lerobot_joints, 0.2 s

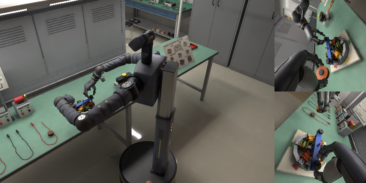R joints 66 28 -80 100 57 -57 20, 519 16 893, 0 0 -100, 59 81 0, 35, tips 12 22 124, 25 72 125, 7 72 125, -10 40 62, -21 39 57. L joints 66 68 -76 97 124 -45 -95, 552 253 949, 47 -18 -86, 9 98 -16, 33, tips 15 -22 124, 24 -70 125, 6 -71 125, -10 -43 56, -22 -41 51. Torso joints 703. Base. Camera -389 1216 1997, 31 -75 -59, -92 -39 1
{"right_j1.pos": 65.8, "right_j2.pos": 28.0, "right_j3.pos": -79.7, "right_j4.pos": 100.4, "right_j5.pos": 57.2, "right_j6.pos": -56.9, "right_j7.pos": 19.5, "right_grip.pos": 37, "right_thumb_x.pos": 12.1, "right_thumb_y.pos": 21.7, "right_thumb_z.pos": 124.0, "right_index_x.pos": 24.7, "right_index_y.pos": 72.0, "right_index_z.pos": 125.0, "right_middle_x.pos": 7.1, "right_middle_y.pos": 72.0, "right_middle_z.pos": 125.2, "right_ring_x.pos": -9.6, "right_ring_y.pos": 39.7, "right_ring_z.pos": 62.1, "right_little_x.pos": -21.1, "right_little_y.pos": 38.9, "right_little_z.pos": 57.3, "left_j1.pos": 66.4, "left_j2.pos": 67.6, "left_j3.pos": -76.4, "left_j4.pos": 97.0, "left_j5.pos": 124.2, "left_j6.pos": -44.8, "left_j7.pos": -95.2, "left_grip.pos": 35, "left_thumb_x.pos": 15.4, "left_thumb_y.pos": -22.3, "left_thumb_z.pos": 124.4, "left_index_x.pos": 23.5, "left_index_y.pos": -70.3, "left_index_z.pos": 125.4, "left_middle_x.pos": 6.2, "left_middle_y.pos": -70.7, "left_middle_z.pos": 124.7, "left_ring_x.pos": -9.9, "left_ring_y.pos": -43.0, "left_ring_z.pos": 55.6, "left_little_x.pos": -21.8, "left_little_y.pos": -41.4, "left_little_z.pos": 50.8, "t1.pos": 703.3, "forward.pos": 0.0, "left.pos": 0.0, "turn_left.pos": 0.0}

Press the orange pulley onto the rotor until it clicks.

{"right_j1.pos": 67.5, "right_j2.pos": 28.6, "right_j3.pos": -78.6, "right_j4.pos": 102.2, "right_j5.pos": 58.4, "right_j6.pos": -58.7, "right_j7.pos": 20.3, "right_grip.pos": 36, "right_thumb_x.pos": 13.5, "right_thumb_y.pos": 21.8, "right_thumb_z.pos": 124.3, "right_index_x.pos": 24.1, "right_index_y.pos": 71.4, "right_index_z.pos": 124.9, "right_middle_x.pos": 6.7, "right_middle_y.pos": 71.8, "right_middle_z.pos": 125.3, "right_ring_x.pos": -9.6, "right_ring_y.pos": 39.7, "right_ring_z.pos": 63.6, "right_little_x.pos": -21.4, "right_little_y.pos": 39.1, "right_little_z.pos": 58.9, "left_j1.pos": 76.3, "left_j2.pos": 66.1, "left_j3.pos": -86.9, "left_j4.pos": 102.7, "left_j5.pos": 108.3, "left_j6.pos": -34.4, "left_j7.pos": -69.4, "left_grip.pos": 19, "left_thumb_x.pos": 17.0, "left_thumb_y.pos": -43.2, "left_thumb_z.pos": 119.5, "left_index_x.pos": 22.0, "left_index_y.pos": -59.6, "left_index_z.pos": 122.7, "left_middle_x.pos": 6.5, "left_middle_y.pos": -61.1, "left_middle_z.pos": 121.8, "left_ring_x.pos": -10.1, "left_ring_y.pos": -42.8, "left_ring_z.pos": 55.7, "left_little_x.pos": -21.2, "left_little_y.pos": -41.0, "left_little_z.pos": 51.2, "t1.pos": 702.3, "forward.pos": 0.0, "left.pos": 0.0, "turn_left.pos": 0.0}
